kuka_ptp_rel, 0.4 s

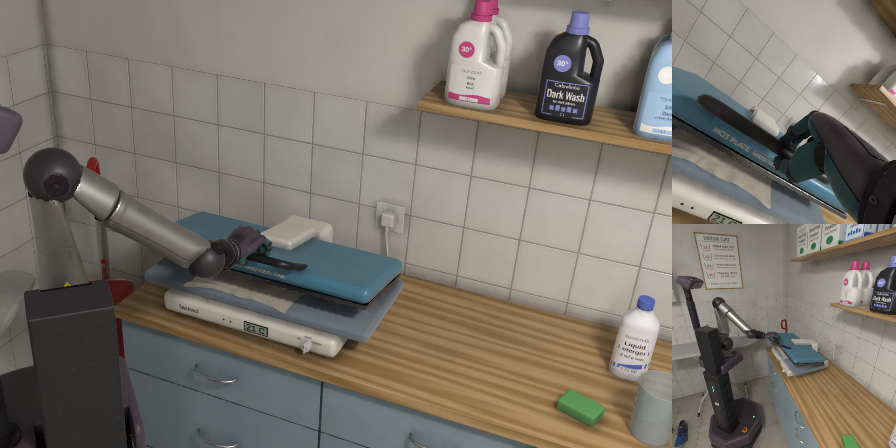R joints 77 1 -10 128 108 42 -129, 234 -414 237, 41 -40 -82, 58 -58 57, 4, tips 15 35 124, 21 52 125, 4 55 125, -13 51 123, -28 63 109. Torso joints 678. Camera -1283 39 1134, 82 -36 -45, -38 -92 5

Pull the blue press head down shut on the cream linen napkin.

PTP_REL {A1 1.13, A2 5.59, A3 -0.45, A4 3.53, A5 6.96, A6 5.22, A7 -10.52}
GRIP(0.6)
SET_thumb({thumb_x 0.1, thumb_y 1.3, thumb_z 0.5})
SET_index({index_x -0.7, index_y -2.2, index_z -0.5})
SET_ring({ring_x -0.4, ring_y -1.2, ring_z -0.6})
